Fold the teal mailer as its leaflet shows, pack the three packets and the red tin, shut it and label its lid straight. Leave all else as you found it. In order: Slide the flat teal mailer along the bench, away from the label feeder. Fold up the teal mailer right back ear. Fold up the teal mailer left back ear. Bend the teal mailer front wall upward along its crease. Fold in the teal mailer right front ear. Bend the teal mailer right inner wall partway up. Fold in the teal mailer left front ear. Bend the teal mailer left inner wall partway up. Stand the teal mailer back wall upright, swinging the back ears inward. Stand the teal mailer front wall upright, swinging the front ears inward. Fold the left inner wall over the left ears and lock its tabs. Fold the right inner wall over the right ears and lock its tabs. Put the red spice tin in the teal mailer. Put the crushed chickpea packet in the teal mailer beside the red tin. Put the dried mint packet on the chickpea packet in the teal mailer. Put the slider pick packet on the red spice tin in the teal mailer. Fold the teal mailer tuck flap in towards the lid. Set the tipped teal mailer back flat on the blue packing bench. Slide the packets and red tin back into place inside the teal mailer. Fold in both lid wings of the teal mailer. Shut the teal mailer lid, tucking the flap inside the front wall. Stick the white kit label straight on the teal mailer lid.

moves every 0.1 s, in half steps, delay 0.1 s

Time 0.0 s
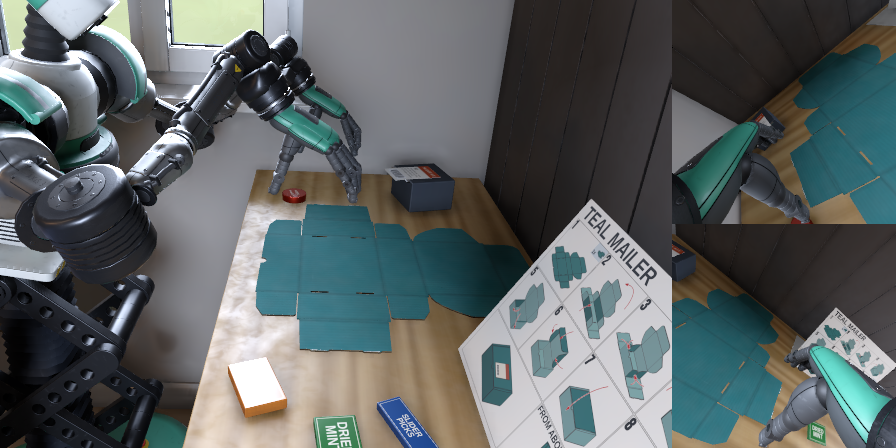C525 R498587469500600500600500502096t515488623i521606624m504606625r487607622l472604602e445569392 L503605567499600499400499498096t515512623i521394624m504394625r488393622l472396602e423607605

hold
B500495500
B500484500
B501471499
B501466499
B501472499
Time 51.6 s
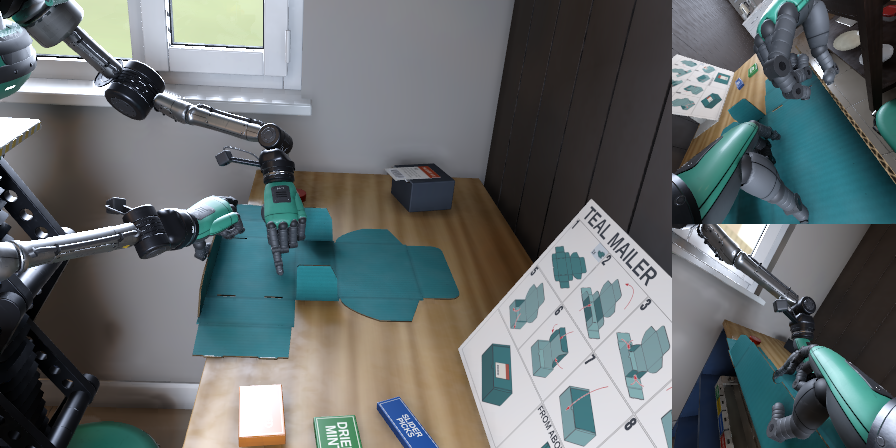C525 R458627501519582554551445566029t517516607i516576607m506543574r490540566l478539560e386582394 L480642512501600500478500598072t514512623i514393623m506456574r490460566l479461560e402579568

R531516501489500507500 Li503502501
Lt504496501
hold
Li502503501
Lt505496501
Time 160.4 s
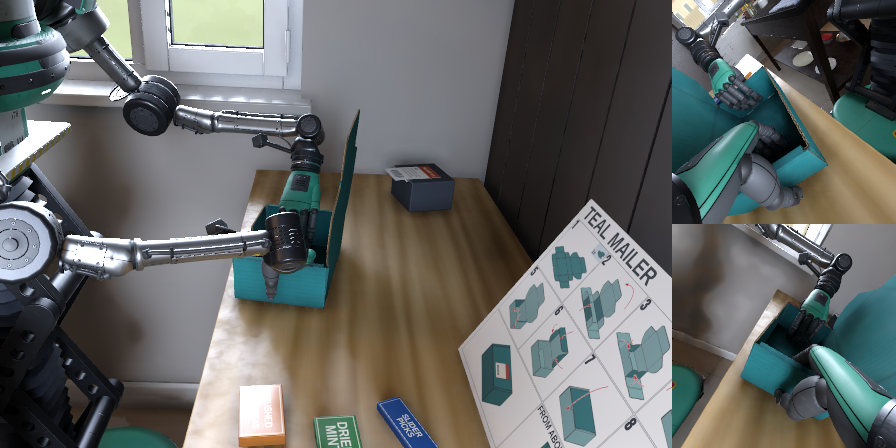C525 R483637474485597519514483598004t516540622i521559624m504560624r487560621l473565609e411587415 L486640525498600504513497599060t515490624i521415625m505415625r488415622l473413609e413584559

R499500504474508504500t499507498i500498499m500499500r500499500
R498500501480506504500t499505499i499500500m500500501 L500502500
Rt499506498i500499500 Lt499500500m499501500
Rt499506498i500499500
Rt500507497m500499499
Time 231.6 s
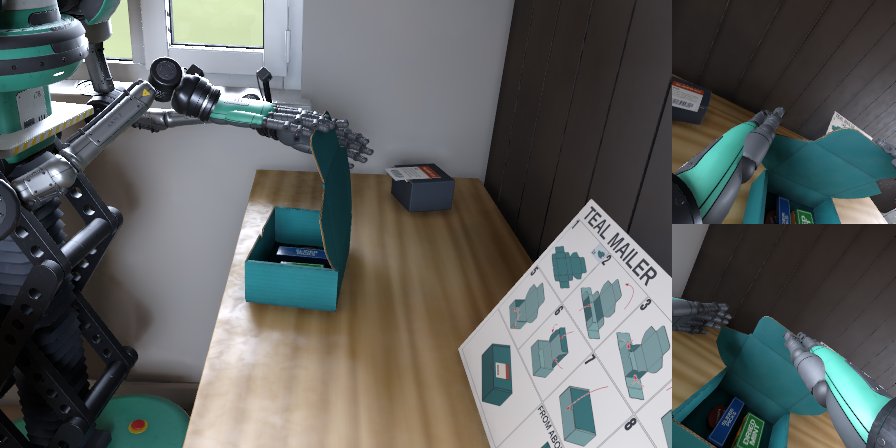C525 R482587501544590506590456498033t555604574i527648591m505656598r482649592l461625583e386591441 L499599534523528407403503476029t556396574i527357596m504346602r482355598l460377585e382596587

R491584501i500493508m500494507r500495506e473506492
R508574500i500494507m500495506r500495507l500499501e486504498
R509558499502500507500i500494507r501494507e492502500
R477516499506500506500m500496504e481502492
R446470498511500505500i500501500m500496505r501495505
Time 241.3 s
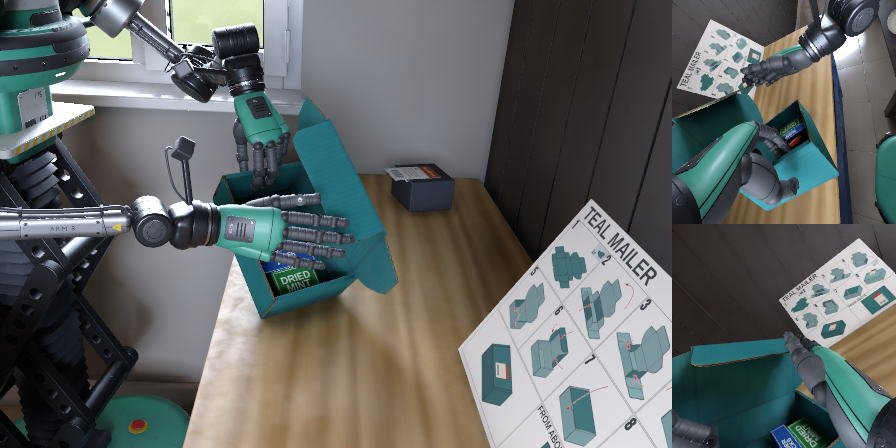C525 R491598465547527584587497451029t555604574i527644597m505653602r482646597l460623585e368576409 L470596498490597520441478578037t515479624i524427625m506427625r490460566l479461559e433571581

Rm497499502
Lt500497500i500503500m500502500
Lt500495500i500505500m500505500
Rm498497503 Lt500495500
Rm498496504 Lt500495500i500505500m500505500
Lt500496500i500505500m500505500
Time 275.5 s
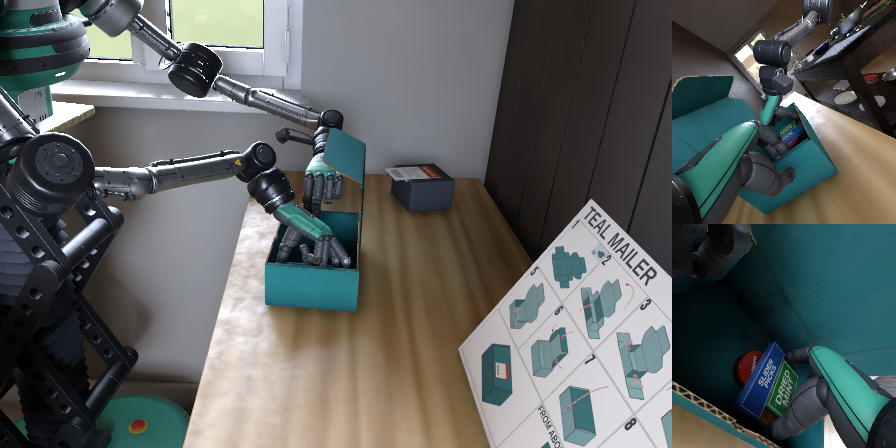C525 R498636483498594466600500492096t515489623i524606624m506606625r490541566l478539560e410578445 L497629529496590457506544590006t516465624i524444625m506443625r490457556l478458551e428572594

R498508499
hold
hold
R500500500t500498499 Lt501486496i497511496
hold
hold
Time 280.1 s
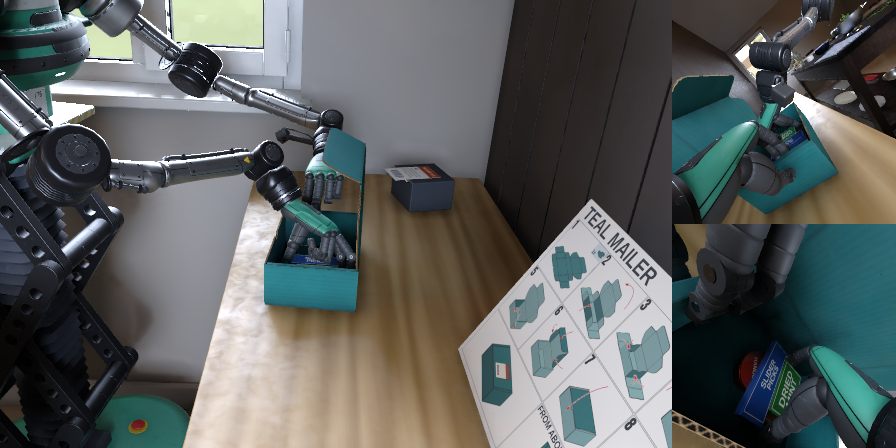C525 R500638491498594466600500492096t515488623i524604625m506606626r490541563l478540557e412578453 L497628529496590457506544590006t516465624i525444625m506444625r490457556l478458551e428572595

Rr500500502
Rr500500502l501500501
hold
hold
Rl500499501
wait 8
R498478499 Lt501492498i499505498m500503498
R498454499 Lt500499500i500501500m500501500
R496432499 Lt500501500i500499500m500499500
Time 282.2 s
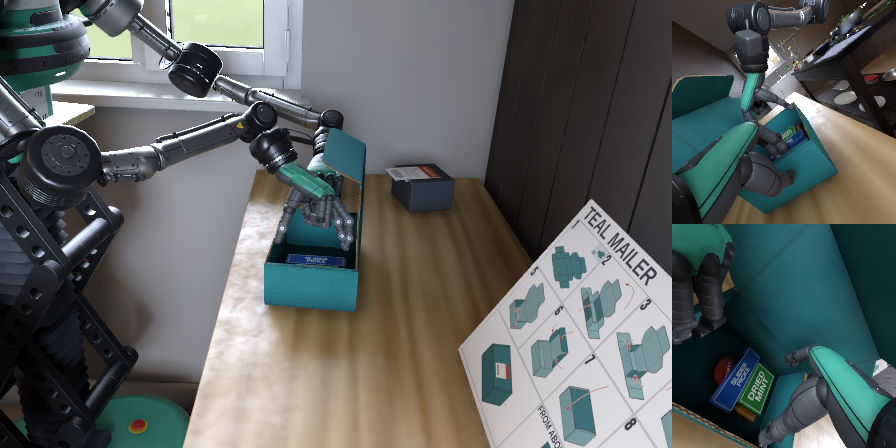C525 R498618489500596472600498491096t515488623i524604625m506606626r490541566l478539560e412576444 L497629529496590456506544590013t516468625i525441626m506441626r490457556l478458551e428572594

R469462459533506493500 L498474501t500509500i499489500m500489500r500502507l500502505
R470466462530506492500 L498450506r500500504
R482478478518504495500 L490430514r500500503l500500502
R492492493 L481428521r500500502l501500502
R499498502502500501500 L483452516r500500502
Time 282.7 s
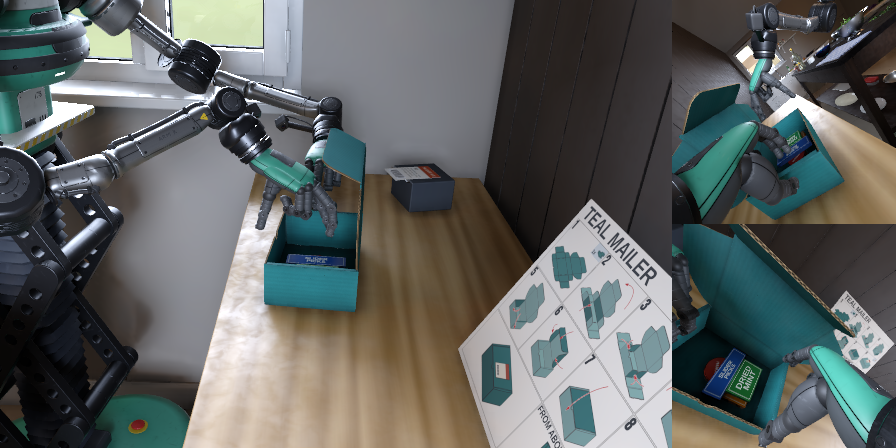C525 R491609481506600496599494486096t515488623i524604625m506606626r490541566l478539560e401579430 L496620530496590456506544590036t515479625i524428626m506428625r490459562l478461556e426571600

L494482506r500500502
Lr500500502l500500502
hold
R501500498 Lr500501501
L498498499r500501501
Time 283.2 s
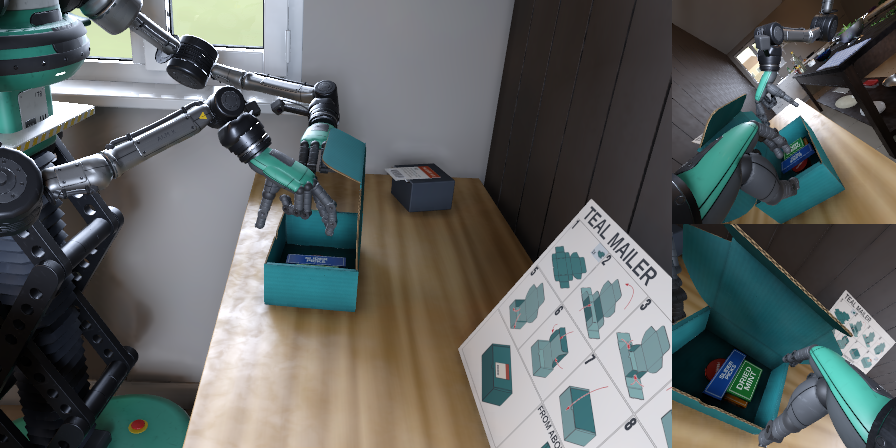C525 R491609481505600497599494486096t515488623i524604625m506606626r490541566l478539560e401579430 L494614532496590456506544590037t515479625i524428626m506427625r490459565l479461559e424570604

hold
Le493516488
L502500501e489530476
Le487534467
Le488532465
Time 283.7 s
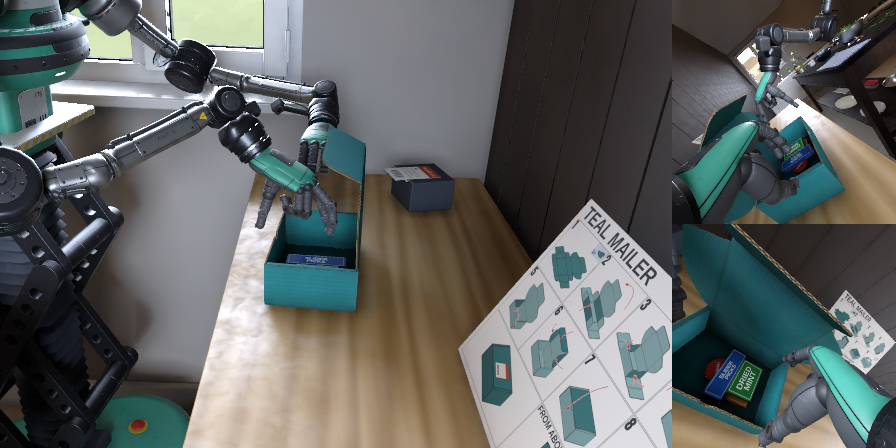C525 R491609481505600497599494486096t515488623i524604625m506606626r490541566l478539560e401579430 L494614532496590456506544590037t515479625i524428626m506427625r490460566l478461559e423573602

L500498500e486528462
L499500502e489524467
Le493512481
hold
hold
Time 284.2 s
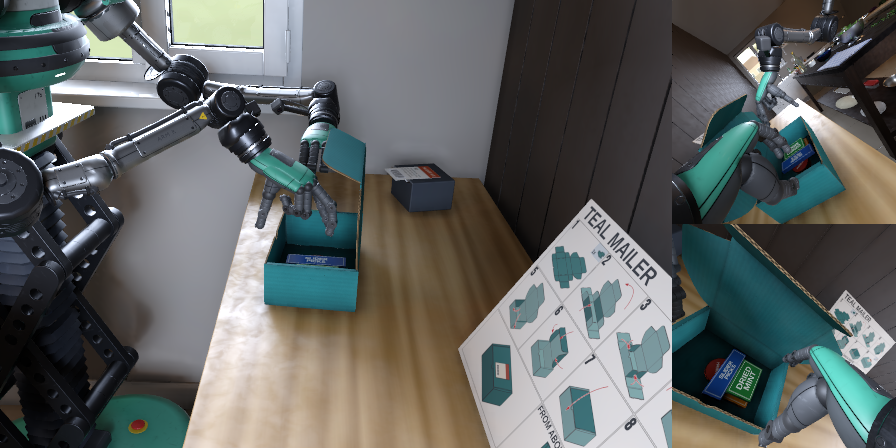C525 R491609481505600497599494486096t515488623i524604625m506606626r490541566l478539560e401579430 L494614532496590456506544589037t515479625i524428626m506427625r490460566l478461559e421579594

hold
hold
Re487522523
Re476538545
Re472542556
Re475536555
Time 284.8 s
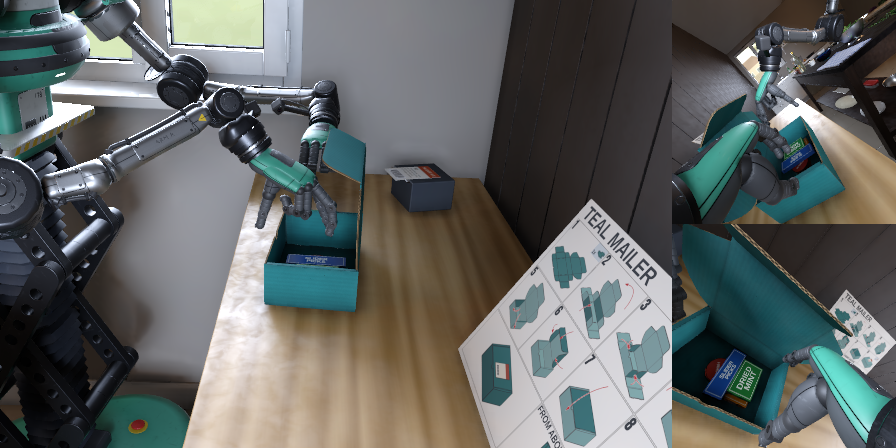C525 R491609481505600497599495486096t515488623i524604625m506606626r490541566l478539560e398583434 L494614532496590456506544590037t515479625i524428626m506427625r490460566l478461559e421579594

Re481524540
hold
hold
hold
R496496493509502497500 L497496503493488508500
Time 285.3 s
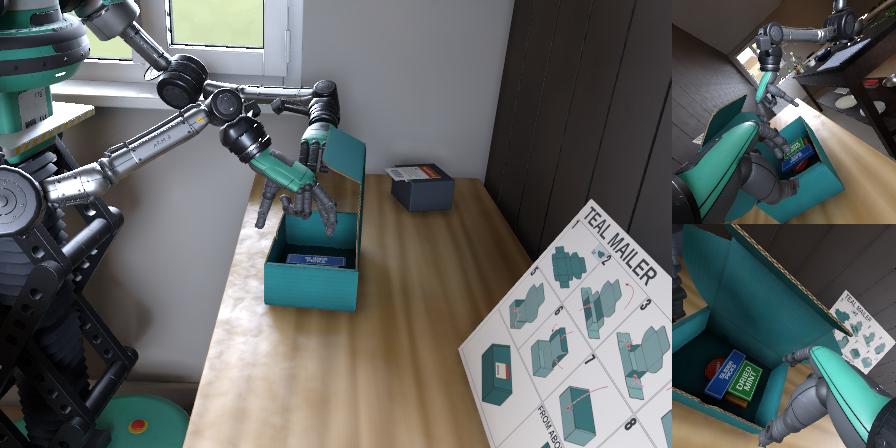C525 R491609481505600497599494486096t515488623i524604625m506606626r490541566l478539560e395588442 L494614532496590456506544590037t515479625i524428626m506427625r490460566l478461559e421579594

R492492485519504493500 L496492507486478519500
R489492482525504493500 L495490511485474523500
R489490482525504493500 L493490508485474523500
R489492482525504493500 L493492510484474524500
R491492483525504493500 L493492508482474524500
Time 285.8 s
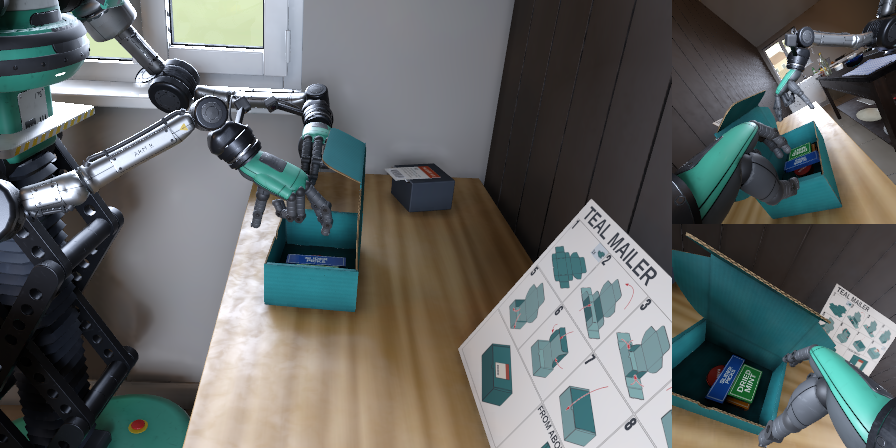C525 R489607478511598514598492482096t515488623i524604625m506606626r490541566l478539560e388589439 L493611534491583445481553583037t515479625i524428626m506427625r490460566l478461559e416582596

R491494483525504493500 L493492508483474522500
R491492483525506493500 L493492508483474522500
R489494482525506493500 L493492510485474523500
R491492483525504493500 L491492510485474523500
R491494483525504493500 L491492508484474524500
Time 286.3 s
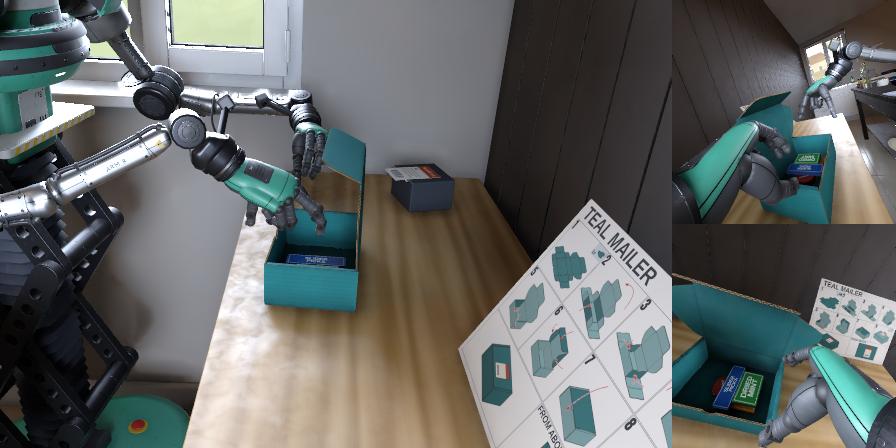C525 R487605475517593534597491476096t515488623i524604625m506606626r490541566l478539560e379591436 L491609536490573432454557568037t515479625i524428626m506427625r490460566l478461559e406587597

R491494483525504493500 L491492508482474524500
R488494484525504493500 L493492508483474522500
R488494484525504493500 L493492508483474522500
R490494484525504493500 L491492508485476523500
R491494483525504493500 L491492508485474523500
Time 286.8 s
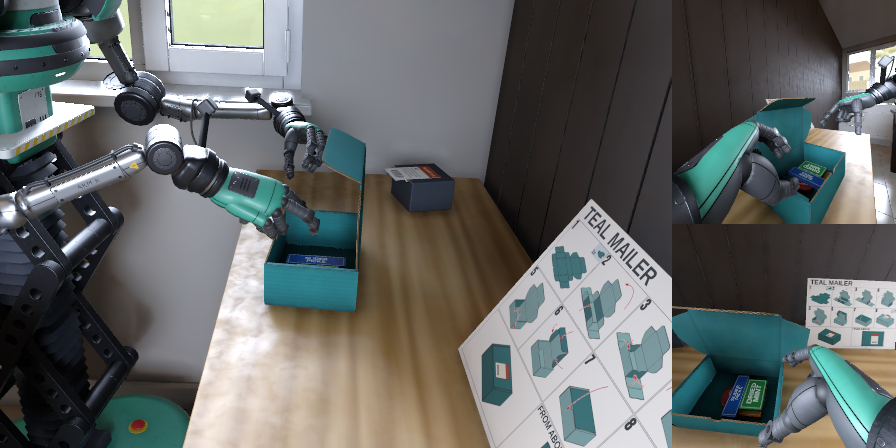C525 R485603471525580555595491470096t515488623i524604625m506606626r490541566l478539560e370592434 L489606538494559419427552543037t515479625i524428626m506427625r490460566l478461559e395590598

R491494483525504493500 L491492508485474523500
R491496483525504493500 L491492508482474524500
R490496484525504493500 L491492508482474524500
R490496484525504493500 L491492508483474522500
R490496484525504493500 L491490508485474523500
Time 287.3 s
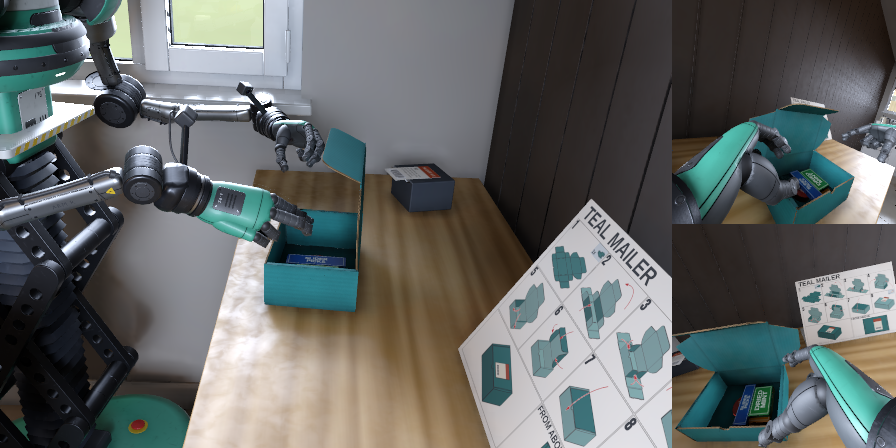C525 R482601467532564570593492465096t515488623i524604625m506606626r490541566l478539560e362592433 L488604540503546411410539517037t515479625i524428626m506427625r490460566l478461559e384593598

R490496484525504493500 L490492505485474523500
R490496484525504493500 L490492505485474523500
R490494484525504493500 L490492505484474524500
R490496486525504493500 L491492508482474524500e465492510
R492496485525504493500 L491492508483474522500e466494508
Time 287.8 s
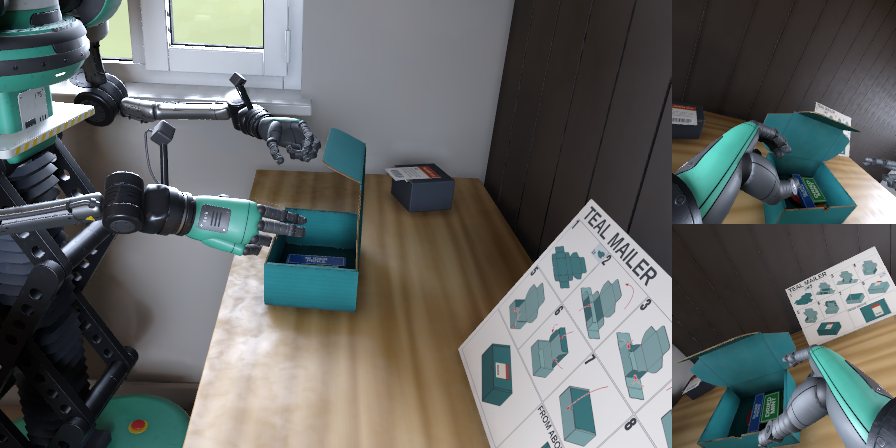C525 R480600464537547580592495460096t515488623i524604625m506606626r490541566l478539560e356592433 L486602541515536408403522493037t515479625i524428626m506427625r490460566l478461559e373592598

R492496485525504493500 L490492505485476523500e465496498
R491496487523504492500 L491492503485476523500e467502484
R495496490516504496500 L495492503490484514500
R497500497
hold
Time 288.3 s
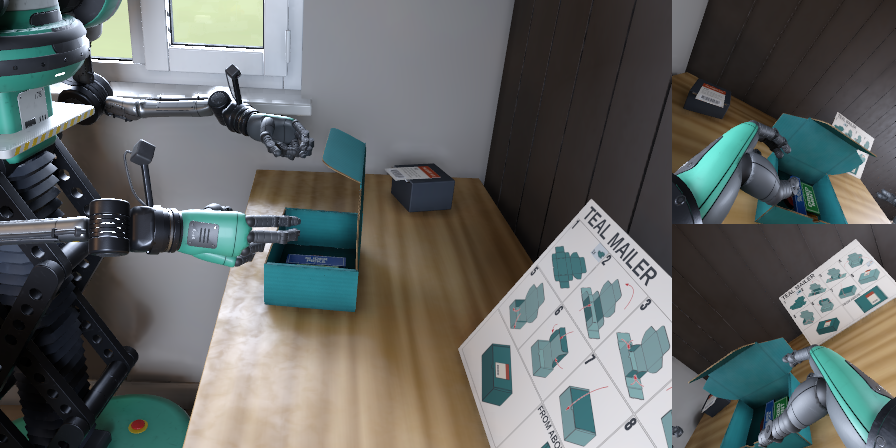C525 R478598460543527586590498456096t515488623i524604625m506606626r490541566l478539560e352592434 L484599543529528408404503471037t515479625i524428626m506427625r490460566l478461559e365592597

hold
hold
hold
Lt504498500i500496500m500499500
Lt529483497i501477499m500488502r500501505l500500502
Lt548463485i502456492m500468503r498491535l500501513
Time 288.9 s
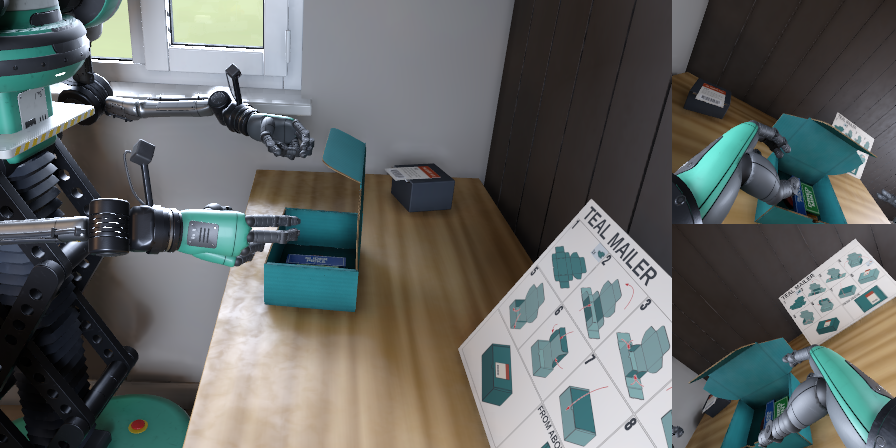C525 R478598460543527586590498456096t515488623i524604625m506606626r490541566l478539560e351592434 L484599543528528408404503471037t518478625i524426626m506427626r490460566l478461559e365592597

Lt547445468i503439475m499435488r494448554l493478540
Lt521437456i502452474m498435477r492404531l483435537
Lt494448462i500477483m498454475r494404497l479421514
Lt484469476i500492492l486438488
Lt489489494i500496495m499493493l495472483
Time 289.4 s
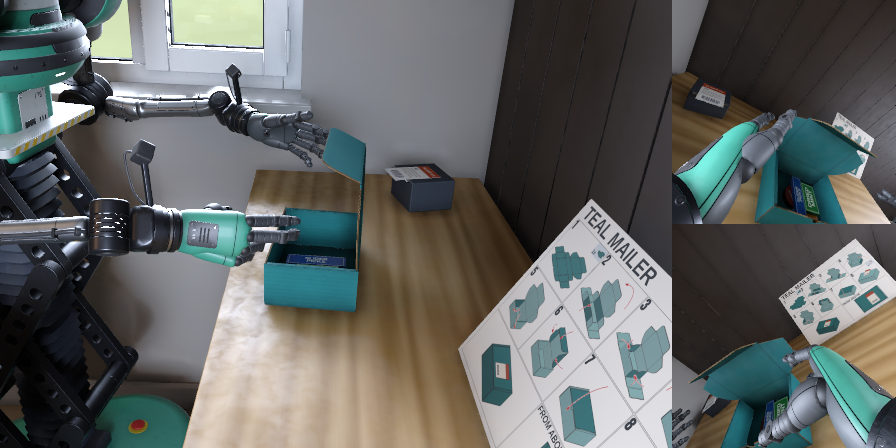C525 R478598460543527586590498456096t515488623i524604625m506606626r490541566l478539560e351592434 L484599543528528408404503471032t565402577i526361602m505351606r482365607l461394599e365592597

Lt494497500r500495495l501491492
Rt505503501i500504499m500501499 Lt498499500l501496496
Rt534524502i501514493m500509498r500499504l500500501
Rt557554489i501524487m499519495r498509534l500500514
Rt554581469i502529480m498533487r493551554l493522540
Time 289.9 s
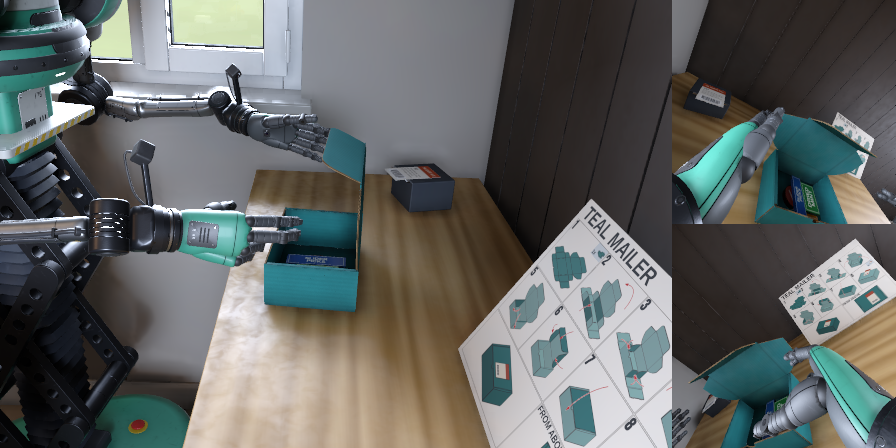C525 R478598460543527586590498456096t535499625i525612621m507611625r490540569l478539560e351592434 L484599543528528408404503471029t556396574i527357597m504347602r482355598l460377585e365592597

Rt517590453i502525480m498532484r493595533l482564537
Rt486568460i501514486m499524486r494595498l479577514
Rm499515488r498559477l485563487
Rt484514492i500506494r500520484l497529483
Rr500506494l501510491
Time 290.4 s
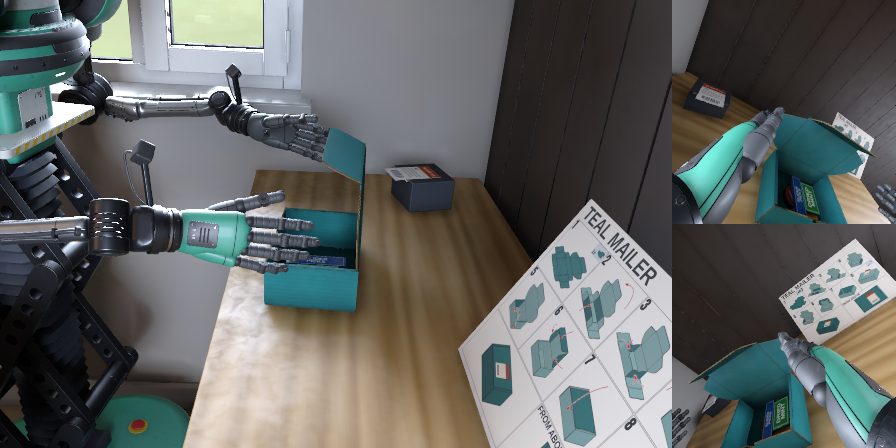C525 R478598460543527586590498456029t560601576i526639602m504651605r482642601l458617591e351592434 L484599543528528408404503471029t556396574i527357597m504347602r482355598l460377585e365592597

R522500505t497502499i500503496l502503497 L519500493
R557500511i500501498m500501499 L555498479
R586500518l500501499 L581498466
R596502521 L591500461
R581504529500502500500 L574502456
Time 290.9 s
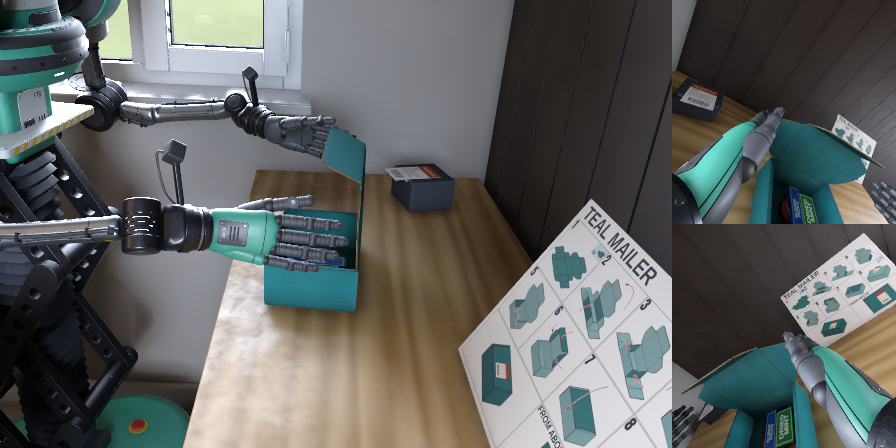C525 R491598463542527586590498457029t556604574i526643597m504654602r482645597l460623585e361593435 L496599538528527408404503472029t556396574i527357597m504347602r482355598l460377585e374594593

R554502542 L545500449
R516500543 L510500455
R480500530 L477500474
R456502520 L455502488
R449502522i500499501 L446502486m501501501e455500511
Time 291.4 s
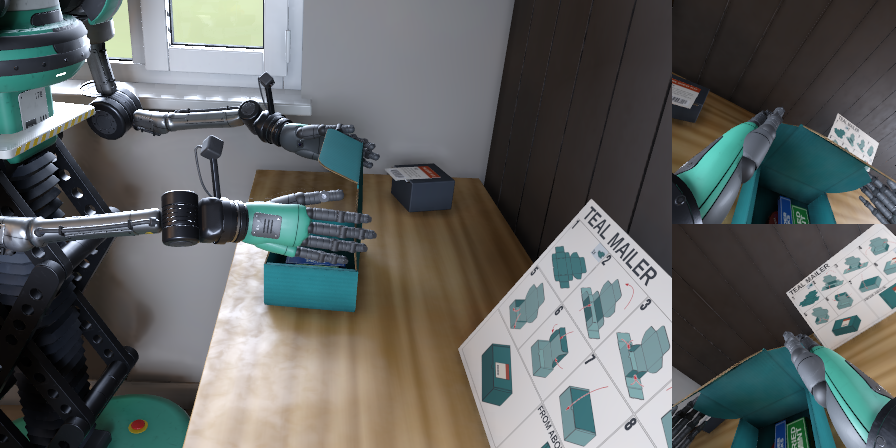C525 R498599471543527586590498456030t556604574i527644596m504654602r482645597l460623585e371594440 L501600528528528408404503471030t556396574i527357597m504345601r482355598l460377585e384596585

R452498533504500501500 L447498473495500503500e456498507
R458494548513500504500 L450494459487500509500e459500496
R465490558519500506500m503496505e469508532 L454488451482500511500i500501501r501502502e468500488
R474490557519500508500r501498502e479504521 L465490450483500509500e480502490
R485492548515498507500m502496504e488502513 L477492453488502507500m502504505r501502502e492500493
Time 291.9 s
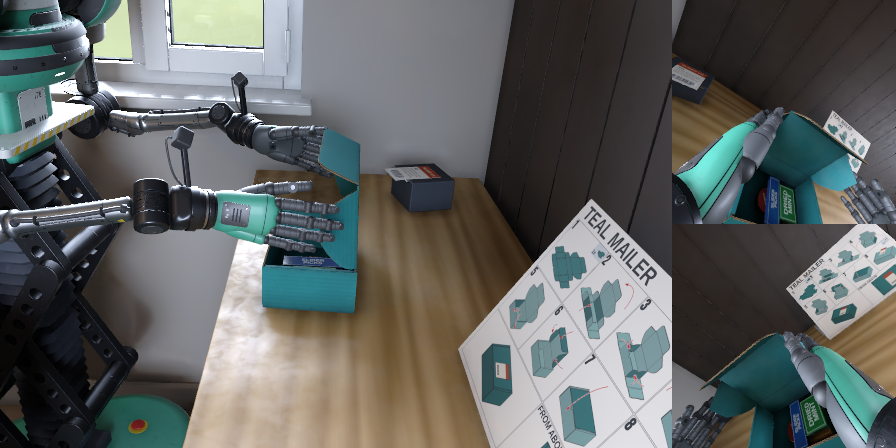C525 R487598479545522586588503453031t556604574i527645595m503655600r482646596l460623585e360596446 L490598522530523407405497469031t556396574i527356596m504345599r482354596l460377585e372596584

R493496544i500498503e497502510 L484496455i499501502m501504504e499500496
R496498534m500500501e501500504 L490500465498502501500m500502502e505500497
R498500520500498500500i500497504m500499501e501500498 L496500480m499500500
Ri499497504 Li500502503r500499499
Rm499496504
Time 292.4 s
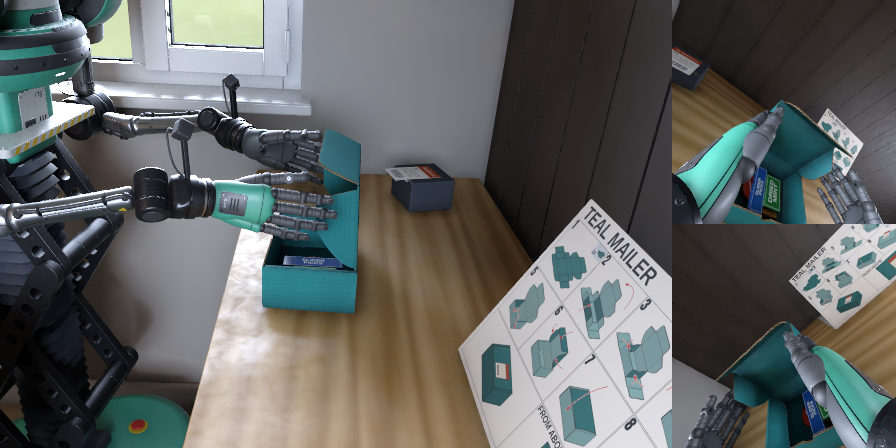C525 R485596489545518588588508453030t556604574i527644596m505654602r482645597l460623585e358596449 L486597513530518406406492468030t556396574i526355596m505347602r483356598l460377585e370597581

Ri499498503m499500500 Li500503503
Rm499501498 Li500505505
Ri500499500
Rm499501497 Li501502502
Ri500501499m499501497
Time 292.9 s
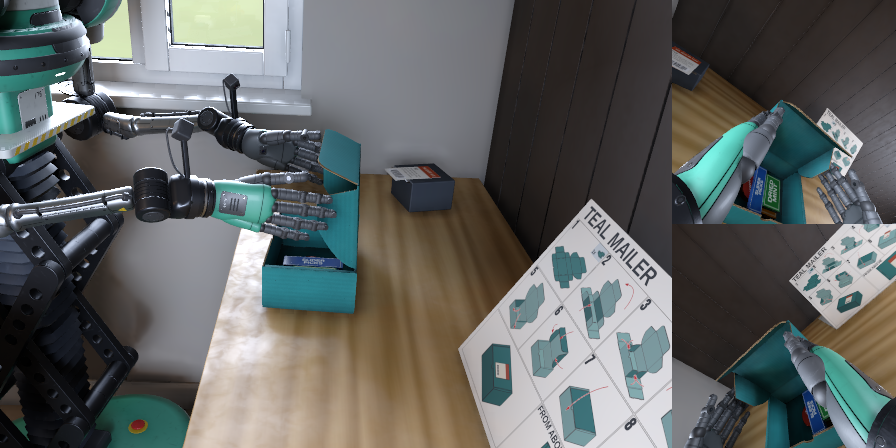C525 R485596489545518588588508453028t556604574i526642599m505652604r482645597l460623585e358596449 L486597513530518406405492468029t556396574i526357597m504347602r483355597l460377585e370597582

Rm499502496 Lm500500499
Ri501502497m500502495
Ri501501498m500502495
Ri501501498m500501495
Rm500501499
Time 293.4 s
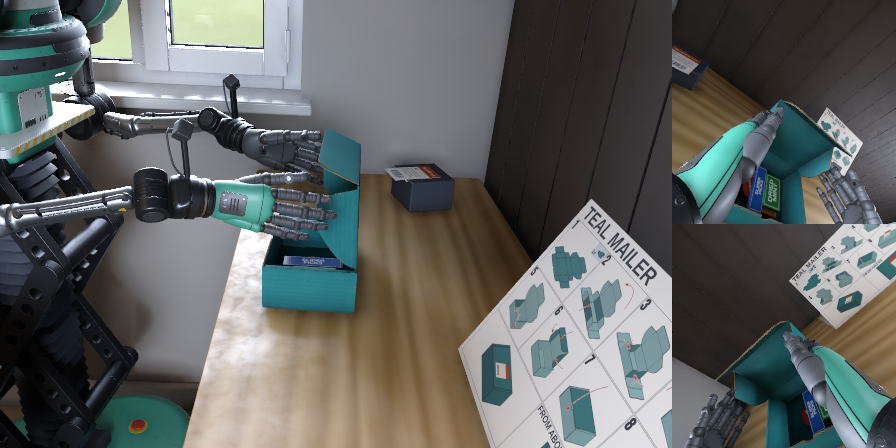C525 R485596489545518588588508453029t556604574i527642598m504653601r482645597l460623585e358596449 L486597513530518406405492469029t556396574i527356597m504347602r483355597l460377585e371597582

Ri500501497m500498503 Li500502502
R500500494i500501497m500499503 L499500502
R495500475500496500500i500501496 L498500512500498500500m500500501
R495500461498494499500i500502495 L500500521502498501500e497496522
R503502455494496498500i500502495m500501500 L507502525507500498500i499502503e512494537
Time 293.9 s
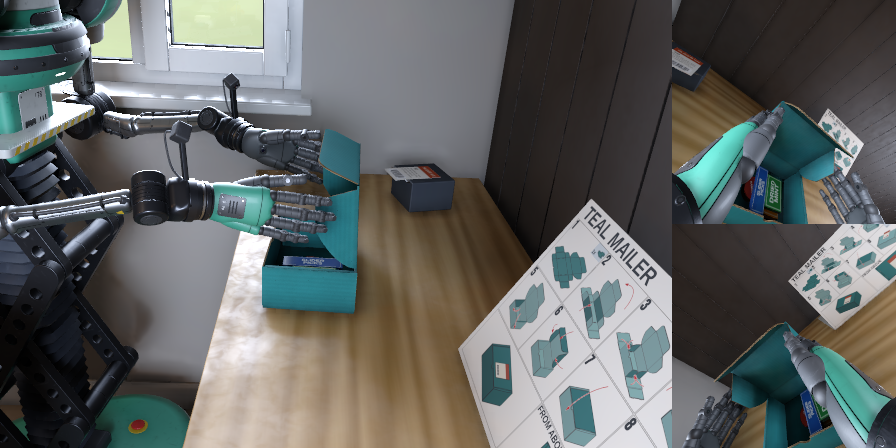C525 R485596487544518588588508454029t556604574i527643598m504653602r482645597l460623585e358596446 L486597514530518406406492468029t556396574i527357597m504347602r483355597l460377585e370596582

R513504458490496497500i501503495 L518506531512502493500e524492545
R521510458485496493500i501501499 L527512535516504490500e533490550
R521508452483496493500i500500501 L527508542516504490500i500501501
R506498439489498496500m500500499 L512496556
R484484436496500499500i500499503 L491482564i500498498
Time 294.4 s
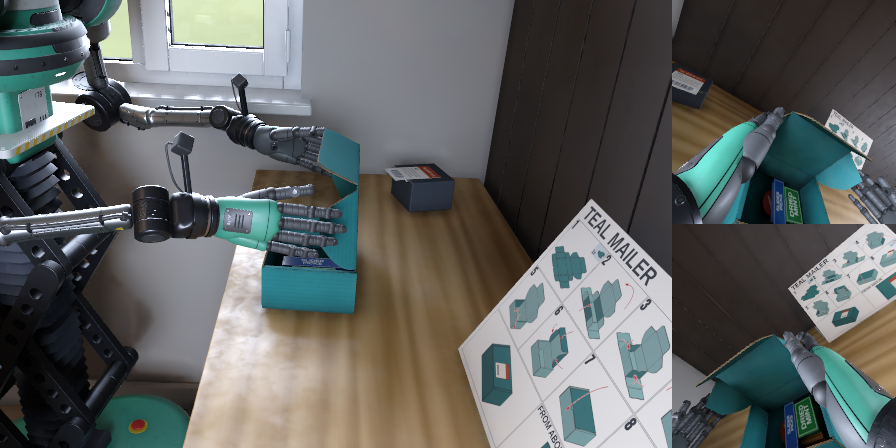C525 R488598474541526587590500457031t556604574i527646593m504654602r482645597l460623585e361592433 L491599524530527408405501469028t556396574i526359599m504347602r483355597l460377585e376594594

R456474451504502501500i500498504m500500499 L461474551495500503500
R437468472508502502500 L439468534490498505500
R429466485510502503500m500500501 L430466523490498505500i500499499
R438470491510500503500 L439468515490498505500i500500499
R466482496508500502500 L464482508
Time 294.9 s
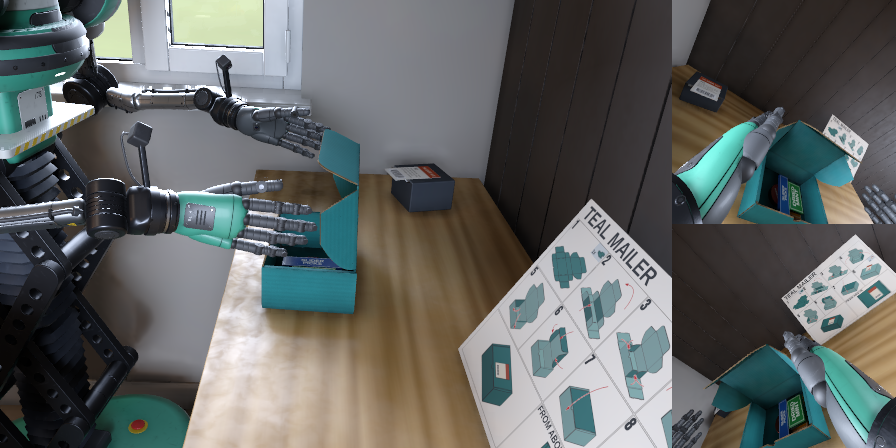C525 R475591464543523588590503456030t556604574i527644597m504654601r482645597l460623585e350587425 L479592535530523408405497468029t556396574i527356597m504347602r483355597l460377585e365588604

R490494499m500499500
L502500499
hold
hold
hold
